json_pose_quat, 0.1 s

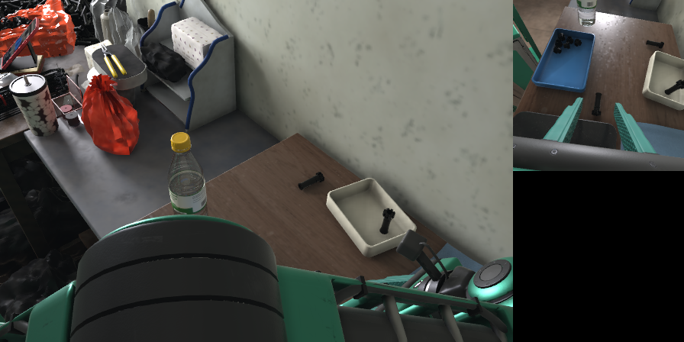R 751 241 73, -43 42 -80, 70 71 0, 60. Camera 636 -154 720, -7 71 -70, 99 10 0
{"arm": {"position": [0.751, 0.241, 0.073], "rotation": [0.295, -0.358, -0.878, -0.122], "gripper": 0.060}}

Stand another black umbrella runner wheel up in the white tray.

{"arm": {"position": [0.747, 0.244, 0.067], "gripper": 0.038}}
